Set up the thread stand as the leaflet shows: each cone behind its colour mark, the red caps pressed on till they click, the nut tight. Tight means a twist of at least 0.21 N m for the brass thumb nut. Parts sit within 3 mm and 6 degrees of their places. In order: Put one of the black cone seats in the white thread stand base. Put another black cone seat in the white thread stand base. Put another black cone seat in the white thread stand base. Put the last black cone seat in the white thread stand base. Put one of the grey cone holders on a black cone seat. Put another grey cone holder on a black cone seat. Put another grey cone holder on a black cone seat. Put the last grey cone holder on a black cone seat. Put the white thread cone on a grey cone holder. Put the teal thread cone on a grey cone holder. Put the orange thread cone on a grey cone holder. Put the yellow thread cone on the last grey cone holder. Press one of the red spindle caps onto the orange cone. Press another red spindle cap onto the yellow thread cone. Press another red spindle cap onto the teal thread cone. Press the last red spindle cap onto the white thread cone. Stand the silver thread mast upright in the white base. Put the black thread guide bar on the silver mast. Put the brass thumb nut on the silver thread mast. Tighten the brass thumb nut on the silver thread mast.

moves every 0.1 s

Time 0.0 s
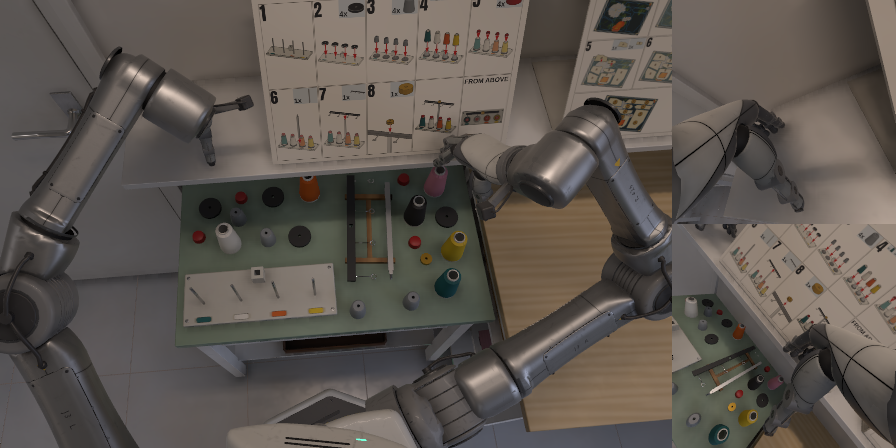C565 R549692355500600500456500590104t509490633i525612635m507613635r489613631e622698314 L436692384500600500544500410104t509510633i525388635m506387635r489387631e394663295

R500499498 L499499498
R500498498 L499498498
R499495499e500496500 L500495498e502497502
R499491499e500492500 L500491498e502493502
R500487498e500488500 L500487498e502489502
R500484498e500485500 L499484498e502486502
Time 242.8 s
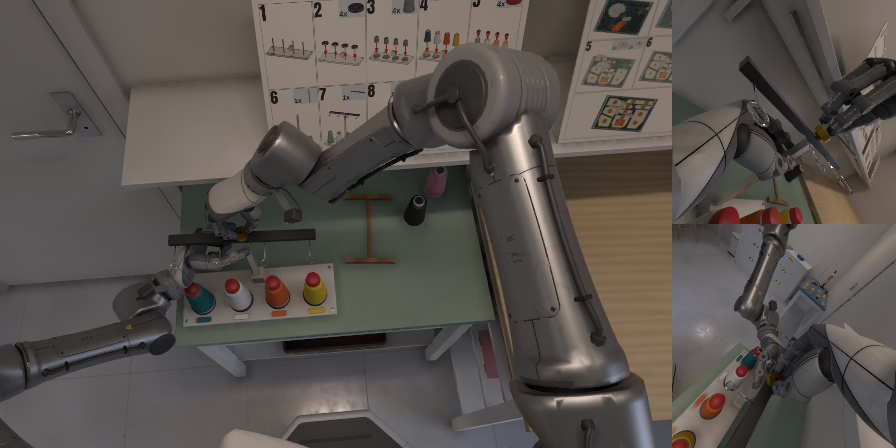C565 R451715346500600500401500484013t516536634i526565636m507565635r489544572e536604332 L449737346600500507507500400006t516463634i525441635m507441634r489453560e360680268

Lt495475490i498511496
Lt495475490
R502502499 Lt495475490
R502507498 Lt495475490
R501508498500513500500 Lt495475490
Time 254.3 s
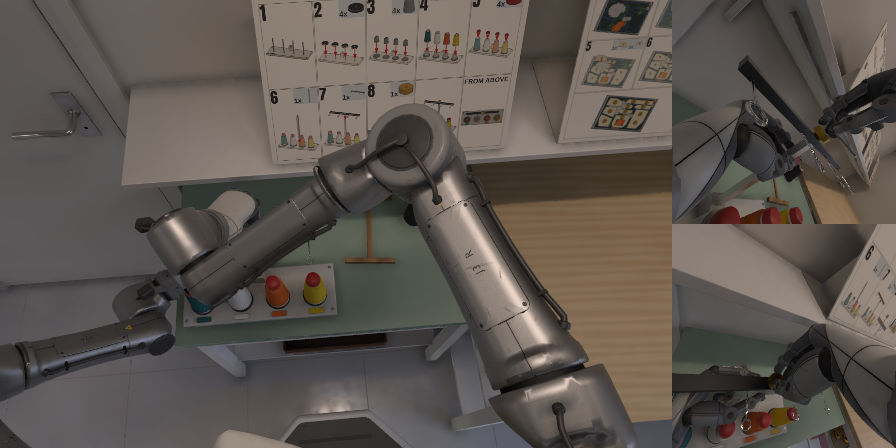C565 R450715346500600500534500594011t516537634i525564635m507565635r489544566e521631331 L449737346600500507507500400006t516463634i526441635m507441634r489453560e361679268

R502499499500440500500m500501501r500499506 Lt493475490
R502499499499440501500i500501500r500499504e548487511 Lt493475490
R502499499499440501500 Lt493475490
R502498499499440501500e547490506 Lt493475490
R502498500499441502500e536485503 Lt493475490
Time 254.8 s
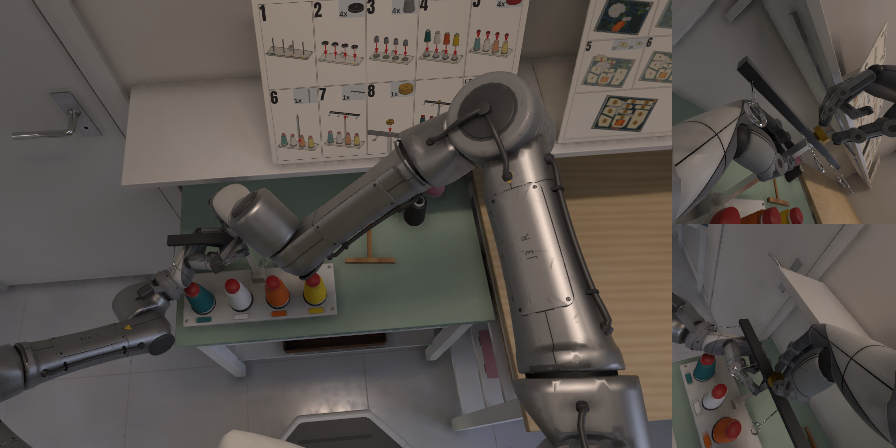C565 R450715345502600500430501571013t516536635i525565636m507565636r489543571e544623336 L448737346600500507507500400006t516463634i526441635m507441634r489453560e360680268

R502499500499441502500 Lt493475490
R501499500499441502500 Lt493475490
R500498501499443502500 Lt493475490
R500496502499456502500e457468487 Lt493475490
R500496502499479501500m500502501e476487492 Lt493475490
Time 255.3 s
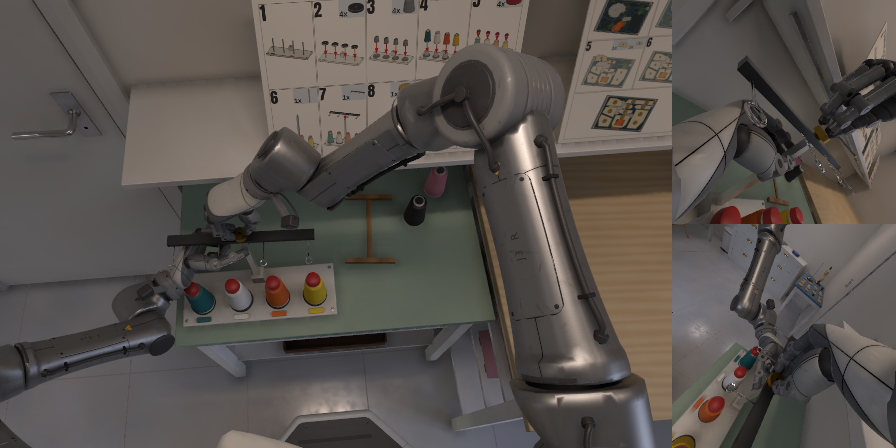C565 R450715346499600501401500488012t516536635i525565636m507565635r489543571e538606332 L448737346600500507507500400006t516463634i526441635m507441634r489453560e361680268

Re492497497 Lt493475490
Lt493475490
Lt493475490
R501499499500500500500 Lt493475490m499514493
Lt493475490
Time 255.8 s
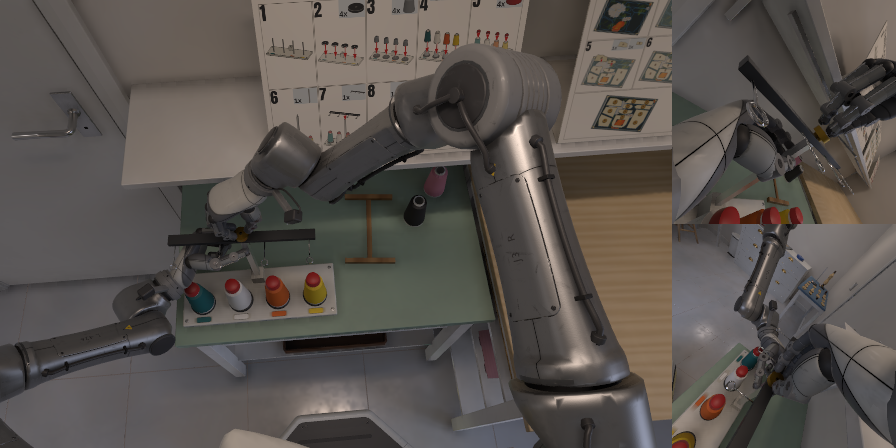C565 R451715346500600500401500484013t516536635i525565636m507565636r489543571e536605332 L448737346600500507507500400006t516463634i526441635m508441634r489453560e360680268

R500502499 Lt493475490
R500507499 Lt493475490
R500508499500513500500 Lt493475490
R501507499500535499500 Lt493475490
R503506498500551499500e540547513 Lt493475490
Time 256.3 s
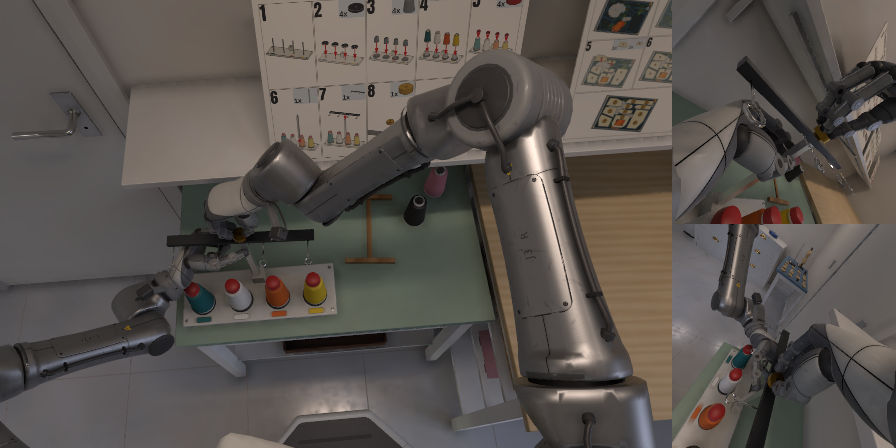C565 R450716346501600500402501517012t516535635i525565636m506563634r489543571e542611334 L448737346600500507507500400006t516463634i526441635m510441634r489453560e360680268

R504506499500558500500t500501499m501504502e524551509 Lt493475490
R502506500500560501500m501504503e499542504 Lt493475490m496514492
R500506498500560500500m501505503 Lt493475490
R500505497500560499500m500505504e463526496 Lt493475490
R501505497501560499500t500502500m500506504e455523493 Lt493475490
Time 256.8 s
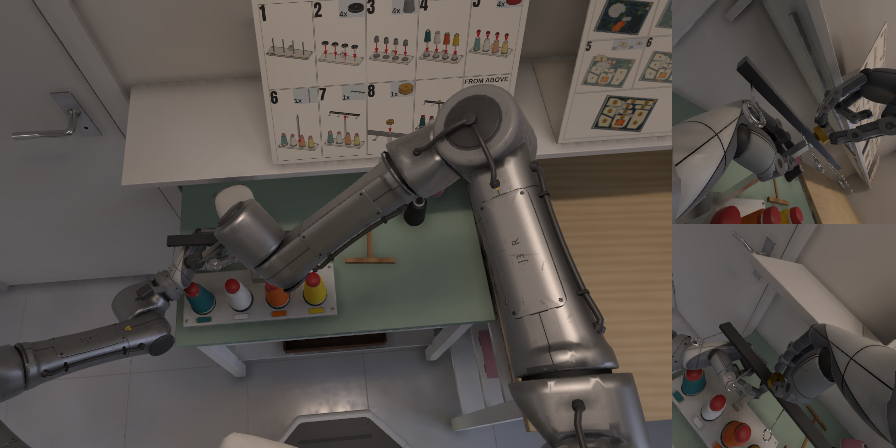C565 R450716346499600499462501592013t516535634i525565636m507563634r489543571e541628336 L448737346600500507507500400006t516463634i526441635m508441634r489453560e360680268

R501506498501560499500t500502500m500506504e449521489 Lt493475490
R501506498500560499500t500502500m500507504e450523487 Lt493475490
R501506498500560499500t500502500e453527484 Lt493475490
R501506497500560499500t500502500m500508505e456524482 Lt493475490
R501504498500549499500e460505483 Lt493475490
